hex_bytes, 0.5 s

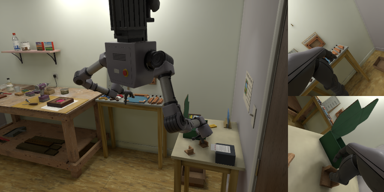R 381 765 1249, 28 91 30, -12 -28 95, 19, tips 15 22 124, 23 70 125, 5 43 74, -11 40 66, -27 38 59. L -163 638 1774, 15 97 21, -56 26 -79, 96, tips 15 12 123, 26 -105 124, 5 -106 125, -16 -106 122, -40 -102 103. Base. Camera 811, -1 32 95, 100 4 0

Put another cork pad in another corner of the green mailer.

82A7D9874800800800CC8800800800800800800800800800800800800800800800800800800800800800000800800800800800800800800800800800800800800800800800800
